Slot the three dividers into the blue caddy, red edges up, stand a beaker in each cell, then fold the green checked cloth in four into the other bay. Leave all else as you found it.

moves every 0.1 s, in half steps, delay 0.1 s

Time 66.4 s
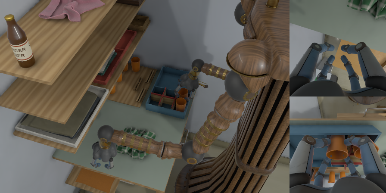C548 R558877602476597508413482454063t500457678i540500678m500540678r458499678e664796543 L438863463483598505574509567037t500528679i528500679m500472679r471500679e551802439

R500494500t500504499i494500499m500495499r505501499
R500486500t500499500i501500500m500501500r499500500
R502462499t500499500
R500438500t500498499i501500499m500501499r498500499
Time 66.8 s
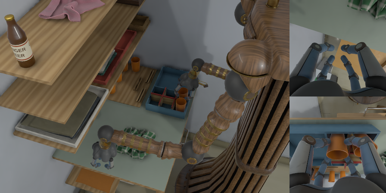C548 R558876602476597509413482454066t500456679i542500679m500541679r457500679e664796543 L438863463483598505574509567037t500528679i528500679m500472679r471500679e551802439

R486428504501500502500t500498499i502500499m500502499r498500499
R464434506502500506500t500494500i507500500m500507500r494500500
R432462513502502510500t500489501i513500501m500513501r489500501
R407494517503502512500i512500501m500513501r489500501
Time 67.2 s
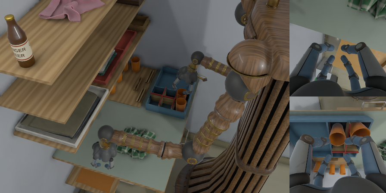C548 R554861603474596510413481454072t500453678i545500678m500544678r454499678e662797544 L438863463483598505574509567037t500528679i528500679m500472679r471500679e551802439

R397506519505500513500
R397506517506500515500t500498500i504500500
R397506517505502517500t500499500r499501500
R397506519505502517500
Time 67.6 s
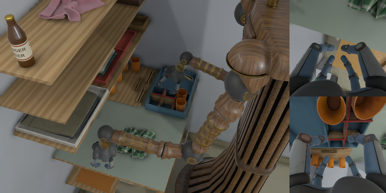C548 R531861607465593513415474454094t500443679i556500679m500557679r443499679e648802550 L437863463483598505574509567037t500528679i528500679m500472679r471500679e551802439

R397504519507502517500
R397504519507502517500
R397506517505500517500
R397506517504500516500
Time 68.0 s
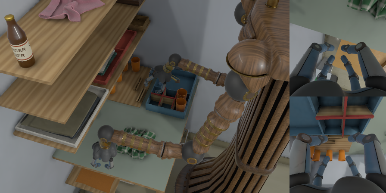C548 R508863612455588517418466454094t500443679i557500679m500557679r443500679e634806555 L438863463483598505574509567037t500528679i528500679m500472679r471500679e552802439

R397506517506502515500
R397506517507502517500
R399506518507502517500
R399506518507502517500
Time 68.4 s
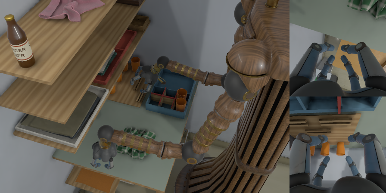C548 R484864616445581520422459453094t500443679i557500679m500557679r443500679e618807560 L438863463483598505574509567037t500528679i528500679m500472679r471500679e552802439

R398506516505500517500
R403506516504500516500
R424504514505502511500
R447502509504502509500
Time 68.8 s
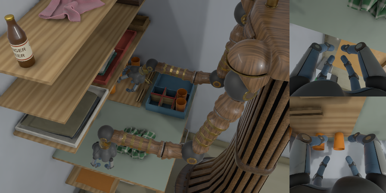C548 R458866621436573524427452452094t500443679i557500679m500557679r443500679e602806565 L438863463483598505574509567037t500528679i528500679m500472679r471500679e552802439

R476500504
hold
hold
hold
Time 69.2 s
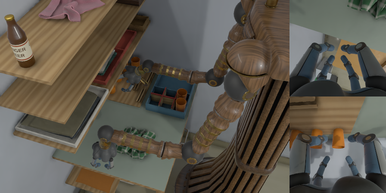C548 R453866622434571525428450452094t500443679i557500679m500557679r443500679e597805566 L438863463483598505574509567037t500528679i528500679m500472679r471500679e552802439

R478508509498500496500t500503500i497500500m500497500r503500500
R451516518497498493500t500505500i495500500m500495500r505500500
R432518524496498491500t500505500i495500500m500495500
R428522525495500489500t500505500i495500500m500495500r505500500
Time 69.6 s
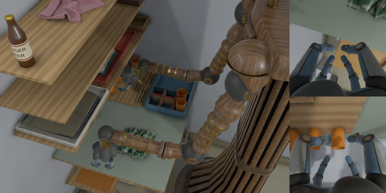C548 R446868624436573524427452452088t500447679i554500679m500554679r446500679e589803569 L438863463483598505574509567037t500528679i528500679m500472679r471500679e552802439

R433524526494500485500t500505500i495500500m500495500r505500500
R446528520492500482500t500505500i495500500m500495500r505500500
R470528512493500477500t500505500i495500500m500495500r505500500
R491528504493500477500t500505500i495500500m500495500r505500500
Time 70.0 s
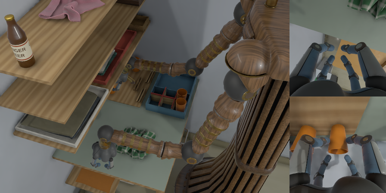C548 R431876629446581520421459454076t500453679i548500679m500548679r452500679e567794577 L438863463483598505574509567037t500528679i528500679m500472679r471500679e552802439

R502516499495500487500t500505500i495500500m500495500r505500500
Rt500505500i495500500m500495500r505500500
Rt500499500i499500500m500500499r505500500
Rt500505498i492500497m500492497r507500497
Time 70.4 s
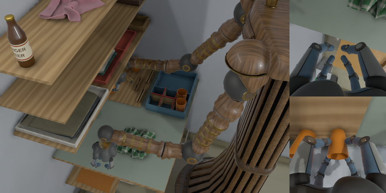C548 R432879629453586518418464455068t500457679i544500679m500545679r456500679e559789580 L438863463483598505574509567037t500528679i528500679m500472679r471500679e552802439

Rt500511496i484500494m500483494r515500494
Rt500516493i477500490m500477491r521500491
Rt500515494m500478492
R504494500i478499491m500479492
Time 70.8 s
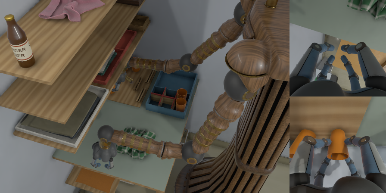C548 R431879629453586518418464455064t500458678i543501678m500542678r459500678e559789580 L438863463483598505574509567037t500528679i528500679m500472679r471500679e552802439

R521478493503500507500
R541462485507500517500r519501493
R565456475508500518500
R579454471507500517500
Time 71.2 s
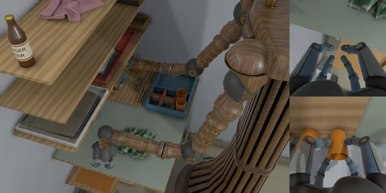C548 R437873627447582520421460454064t500459678i542500678m500542678r459500678e568795576 L438863463483598505574509567037t500528679i528500679m500472679r471500679e552802439

R587460468
R588468466
R589474463498500501500
R591478462497500497500
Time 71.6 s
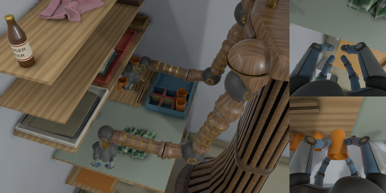C548 R456865620442579522423457453064t500459678i543500678m500542678r459500678e592804568 L438863463483598506574509567037t500528679i528500679m500472679r471500679e552802439

R592480460498498494500
R592480460497498493500
R593482459497498493500
R593482457497498493500
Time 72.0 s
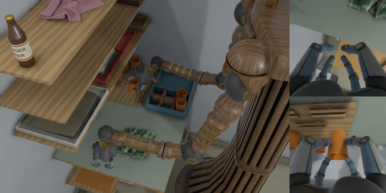C548 R476860611445581520422459454064t500459678i543500678m500542678r459500678e610807562 L438863463483598506574509567037t500528679i528500679m500472679r471500679e552802439

R591482458497498493500
R592482460497498493500i478498492m499480493
R593486459497498493500
R593490459497498493500
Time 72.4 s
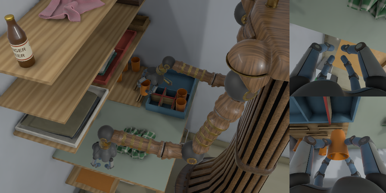C548 R494857603449584518420462453064t500459678i543500678m500542678r459500678e628807557 L438863463483598506574509567037t500528679i528500679m500472679r471500679e552802439

R593494459497498493500
R593500459497498493500
R592502460497498493500e573478472
R591502462497498493500
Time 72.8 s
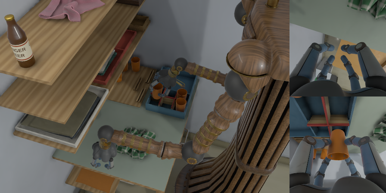C548 R514856594453587516419465453064t500459678i542500678m500542678r459500678e646803551 L438863463483598506574509567037t500528679i528500679m500472679r471500679e552802439

R572502470497500493500
R551502477498500494500
R527502487
R509500496i478497491
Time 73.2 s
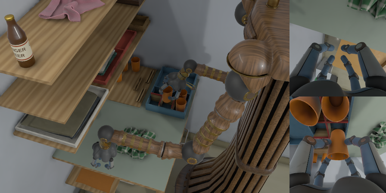C548 R530856587457589514418468453064t500459678i542500678m500542678r459500678e659798547 L438863463483598506574509567037t500528679i528500679m500472679r471500679e551802439

hold
hold
R502530499499500498500
R501558497498500494500
